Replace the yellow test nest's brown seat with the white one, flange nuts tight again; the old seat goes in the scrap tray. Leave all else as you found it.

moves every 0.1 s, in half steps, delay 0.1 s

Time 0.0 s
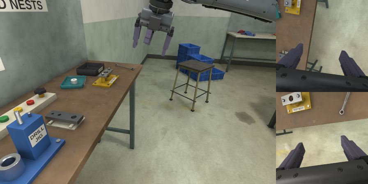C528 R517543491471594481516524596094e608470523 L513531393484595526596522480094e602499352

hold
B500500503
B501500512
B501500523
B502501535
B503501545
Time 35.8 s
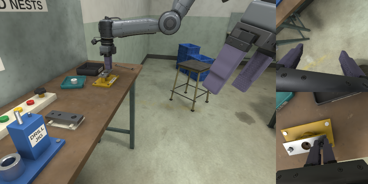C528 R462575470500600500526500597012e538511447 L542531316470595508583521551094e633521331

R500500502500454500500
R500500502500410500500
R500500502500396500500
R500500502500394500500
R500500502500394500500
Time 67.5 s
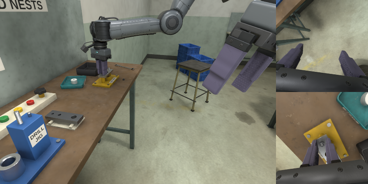C528 R457575448500600500428500569022e536510438 L542531316470595508583522551094e633521331

R502502502500608498500e500500502
R500500502500608500500e496498498
R500500500500600500478e498498496
R500500498500562500500
R500500500500522500500
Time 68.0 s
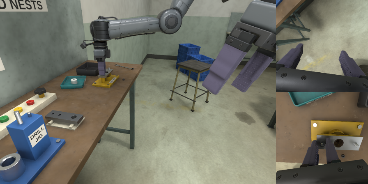C528 R457575448500600500508500600022e536510437 L542531316470595508583522551094e633521331

hold
hold
hold
hold
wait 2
R500500500500456500500
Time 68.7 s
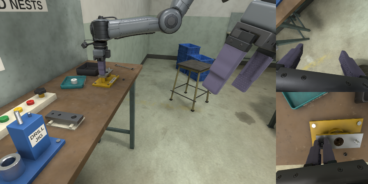C528 R457575448500600499505501600012e535509437 L542531316470595508583522551094e633521331

R500500500500412500500
R500500500500398500500
R500498500500396500500
R500498500500394500500
R500498500502394500500
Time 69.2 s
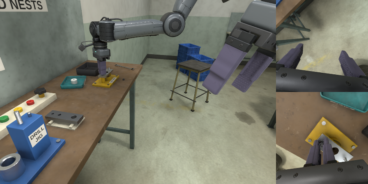C528 R457575448500600500420500559012e542513442 L542531316471595508583521551094e633521331

R500498500500396500500
R500498500500396500500
R500498500500396500500
R500498500500396500500
R500498500500396500500
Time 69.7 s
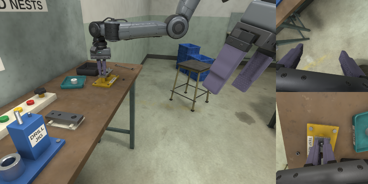C528 R457575448500600500407500464012e546515445 L542531316470595508583521551094e633521331

R500498500500396500500
R500498500500396500500
R500498500500398500500
R500498500500398500500
R500498500500398500500
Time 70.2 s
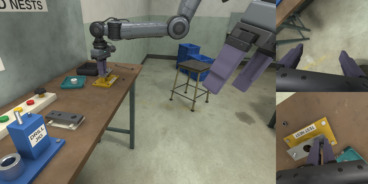C528 R457575448500600500470500404012e548516446 L542531316470595508583521551094e633521331

R500498500500398500500
R500498500500396500500
R500498500500396500500
R500498500500398500500
R500496500500398500500e479492512
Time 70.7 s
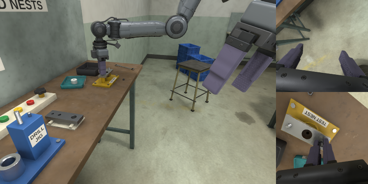C528 R457575448500600500564500423012e546515448 L542531316470595508583521551094e633521331

R500496500500398500500
R500496500500398500500
R500496500500396500500
R500496500500396500500
R500496500500398500500
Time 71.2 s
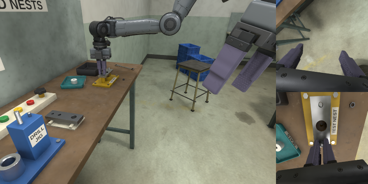C528 R457575448500600500597500522012e539512452 L542531316470595508583522551094e633521331

R500496500500398500500e483488515
R500496500500396500500e492494507
R500496500500396500500e496500500
R500496500500398500500e500502496
R500496500500398500500e504502494
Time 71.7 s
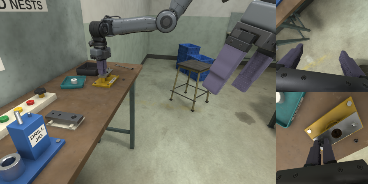C528 R457575448500600500543500590012e536510455 L542531316470595508583521551094e633521331

R500496500500398500500e502502496
R500496500500396500500e498500496
R500498500500404500500e496500500
R500496500500442500500
R500492500500480500500e501502490
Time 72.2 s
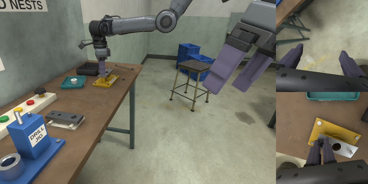C528 R457574448500600500461500592012e536510454 L542531316470595508583521551094e633521331

R500494500
hold
hold
R504484498500512500500
R514470495500524500500e522514446
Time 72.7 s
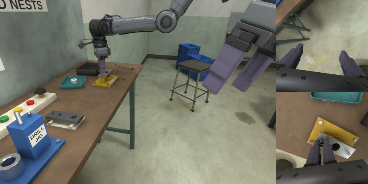C528 R458571448500600500463500593012e537511451 L542531316470595508583521551094e633521331

R545480487500538500500
R579498482500552500500
R589512483500560498500
R577524484500562498500
R547548488502560500500
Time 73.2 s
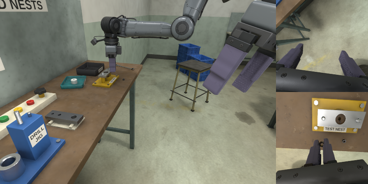C528 R475571444500600499511501599012e557518437 L542531316471595508583521551094e633521331

R522570494500558500500
R508572501500550500500
R500560500500536500500
R500542498498520500500
R500526500498508500513
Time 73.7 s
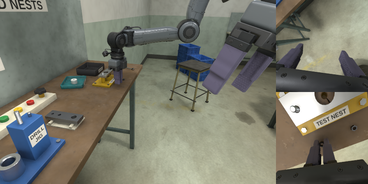C528 R479588443500600500549500587012e562520451 L542531316470595508583522551094e633521331

R500514502
hold
hold
hold
hold
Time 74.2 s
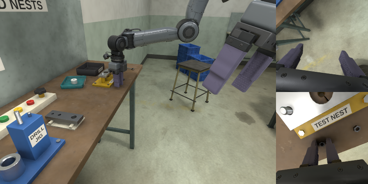C528 R479590444500600499549500587025e562520453 L542531316470595508583522551094e633521331

hold
hold
R500480500500514502500
R498458500500530502500
R498438498498546500500
R496424500498558498500
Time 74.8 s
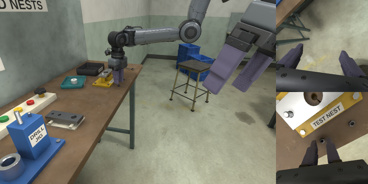C528 R478581444499600499566502575025e564520445 L542531316470595508583521551094e633521331

R485432513498566498500
R468450528498570498533
R449472544498570498500
R436490555498568498500
R434502557498566498500
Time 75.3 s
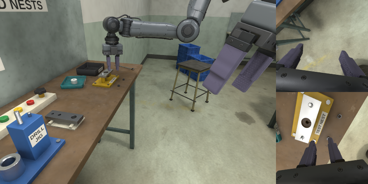C528 R466570454499600496599501512054e555518442 L542531316470595508583522551094e633521331

R443510548498564498500
R468526528500550500500
R491538509500532500500
R502536500500516500500
R500526500500506500460
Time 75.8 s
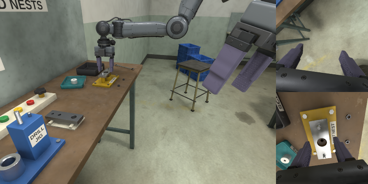C528 R460577459499600496598500478058e549516448 L542531316470595508583521551094e633521331

R498514500500500500460
R500504500500498500460
hold
R500500498500500500460
R500500498500500500460
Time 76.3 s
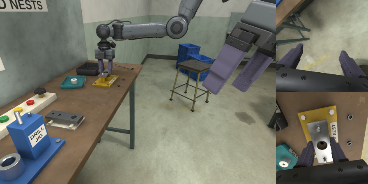C528 R460578459499600496598500478042e548516449 L542531316470595508583521551094e633521331

R500500500500500500490
R500500500500500500490
R500500500500500500490
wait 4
R500484500
R500468500
R498456502
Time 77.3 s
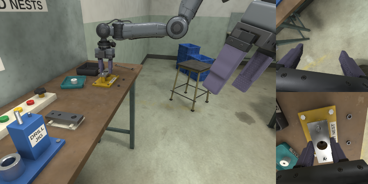C528 R460575459499600496598500478042e549516448 L542531316470595508583521551094e633521331

R501452508
R513464537
R523482570
R533494592
R533498596
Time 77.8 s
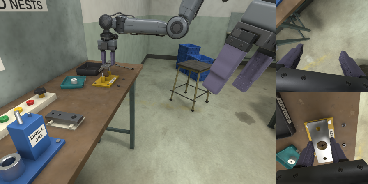C528 R465568473499600495598500478042e550517448 L542531316470595508583521551094e633521331

R533498596
R533500598
R531506592
R526520576
R518548549
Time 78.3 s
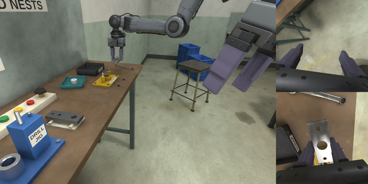C528 R473571498499600495598500478042e550516456 L542531316470595508583521551094e633521331

R508572523
R502572506
R500560500
R498542500
R500528500500500502514
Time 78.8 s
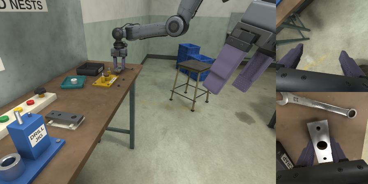C528 R474588501499600495598500478042e552516463 L542531316470595508583521551094e633521331

R500514500
R500504500500500500500
R498500500
hold
R500500498
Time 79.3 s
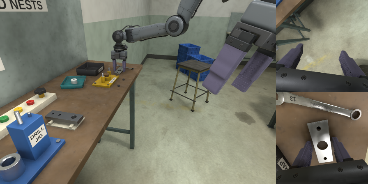C528 R474590501499600495598500478056e552515464 L542531316470595508583522551094e633521331

hold
hold
hold
R500480500500508502500
R500454500500520504500
R496432500503538508500
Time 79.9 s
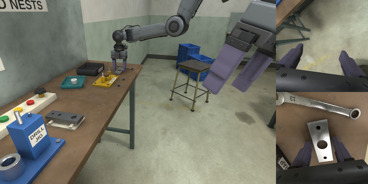C528 R474585501497600496596502471056e553516461 L542531316470595508583521551094e633521331

R494420496503554512500
R488428479499564514500
R483446457497566514486
R473470432495566516500
R468492414493564519500
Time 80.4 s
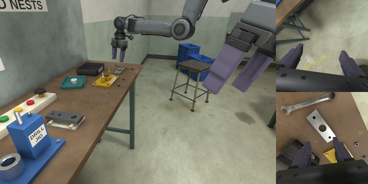C528 R470568492482598501562512423050e560519449 L542531316470595508583521551094e633521331

R467500406491564517500
R465500406489564519500
R463498406489564519500e521504480
R465502410487562519500e510502477
R473516428485556519500e508500469
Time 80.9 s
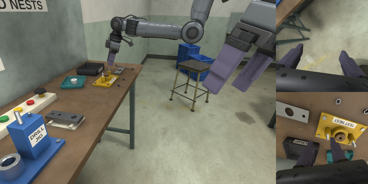C528 R461568468469595506510510401042e566521443 L542531316471595508583521551094e633521331

R483532455485548517500e507498459
R492538479491532513500
R498538494496514506500
R498534500498504502500
R498528502498500500460
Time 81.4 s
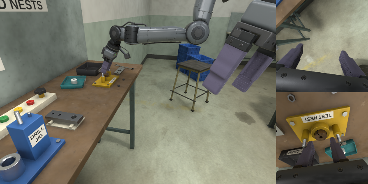C528 R458578459460591509478500402042e567520435 L542531316470595508583522551094e633521331

R500518500500500500460
R502506500500500500460
hold
R500500500500500500461
hold
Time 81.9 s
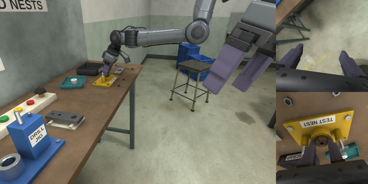C528 R458580460460591509478500403031e567520435 L542531316470595508583521551094e633521331

hold
hold
R500482500
R498464502
R496446506500502500500
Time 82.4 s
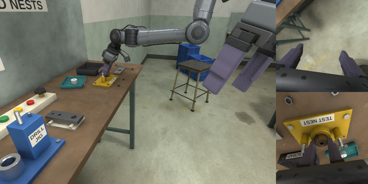C528 R458575460460591509478500403031e567520436 L542531316470595508583521551094e633521331

R491438513500504502500
R473454538500504502500
R453478564500506500500
R440490579502506502500
R438496585502504502500
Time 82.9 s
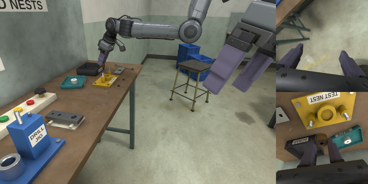C528 R447566475460591512473500404031e557519441 L542531316470595508583522551094e633521331

R440500585500504502500
R440500585500506504500
R442502579500506504500
R451506568500504502500
R469516542502504502500
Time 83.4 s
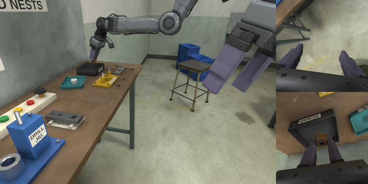C528 R432567494458590513469499405031e537511450 L542531316470595508583522551094e633521331

R487524519
R500520502
hold
R500500500
hold
R500504500
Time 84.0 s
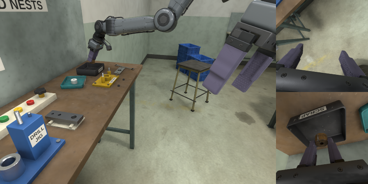C528 R431571497458590514468500405031e535510451 L542531316470595508583522551094e633521331

R500522500
R500540500
R502552500
R500552500
R500540500
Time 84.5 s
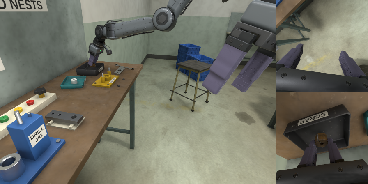C528 R431580497458590514468500405031e533508453 L542531316470595508583522551094e633521331

R500526500500502500515
R500514500
hold
hold
hold
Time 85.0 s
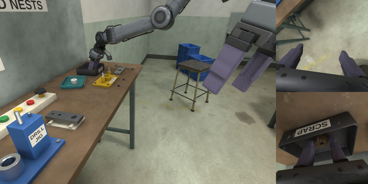C528 R431585497458590515467500406046e532507453 L542531316470595508583521551094e633521331

hold
R500480500500498500500
R500460498500496500500
R497446488500492500500
R492442473498488502500
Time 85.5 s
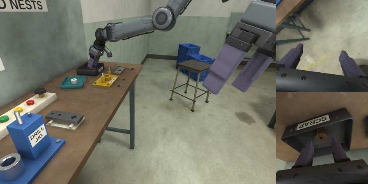C528 R431578496458590513470500404046e534509452 L542531316470595508583521551094e633521331

R480460443500486502500e502502470
R472486416500486502500e495498464
R467498400500486504500
R469500400500484504500
R469500402500484502500
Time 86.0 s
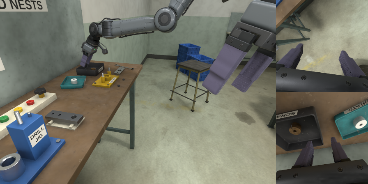C528 R423572473454588507484500401046e534509443 L542531316471595508583521551094e633521331

R467500402500486502500
R469500406500486504500
R472502416500486504500
R482512443500490502500
R490516473500494502500
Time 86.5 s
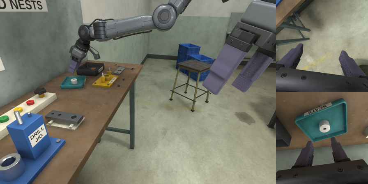C528 R416573450451587502496500400046e530506437 L542531316470595508583522551094e633521331

R499512492
hold
R500502500
hold
hold
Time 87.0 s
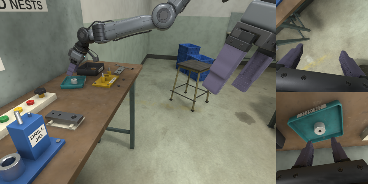C528 R416575449451587501498500400046e530506437 L542531316470595508583522551094e633521331

R500514502
R500528502
R500532502
R500530500
R500528500
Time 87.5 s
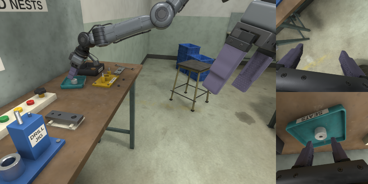C528 R416582449451587501498500400046e528504438 L542531316470595508583522551094e633521331

R500522502
R500512502
hold
hold
R500498498500500502460
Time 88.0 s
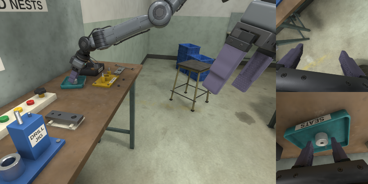C528 R416585450451587501498500400046e526503439 L542531316470595508583522551094e633521331

R500500498500500502460
R502502500500500500460
R500500502500500498460
hold
hold
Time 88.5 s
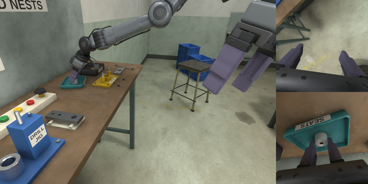C528 R416585450451587501498500400031e526503439 L542531316470595508583522551094e633521331

R500500498
hold
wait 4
R500480500
R500458500500502500500
R502438502500506500500
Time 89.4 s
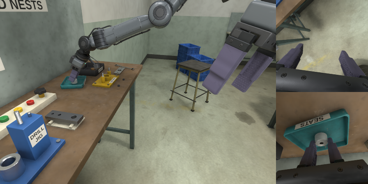C528 R415581449450587501498500400031e528505438 L542531316470595508583521551094e633521331

R506426504500508500500
R527436506500508500500
R549456512500508500500
R573480517500508500500
R588496520500508498500e579536490
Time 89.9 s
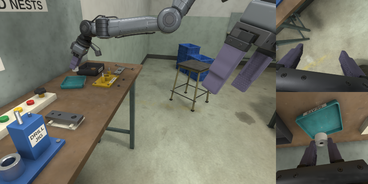C528 R426565452450587505489500401031e542513435 L542531316471595508583521551094e633521331

R594502521500508498500e583532490
R594502523500508500500
R594504523502508500500
R588508522502508500500
R567522515500506500500
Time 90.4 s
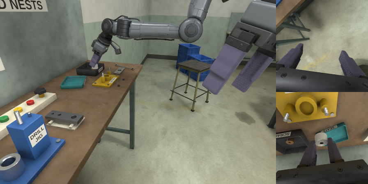C528 R449566457451587509483500401031e566520433 L542531316471595508583521551094e633521331

R545536513500506500500
R523538506500506500500
R508532503
R500518500500502500500
R500506500
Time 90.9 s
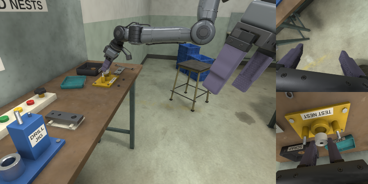C528 R458574460452587511478500402031e571520431 L542531316470595508583521551094e633521331

hold
R500500500
R500502500
R500510500
R502518498
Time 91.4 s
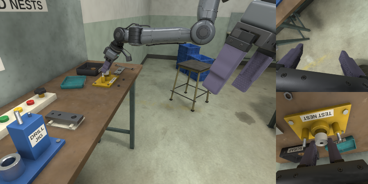C528 R458575460452587511478500402031e571520430 L542531316470595508583522551094e633521331

R502520498
R500516500
R498508500
hold
hold
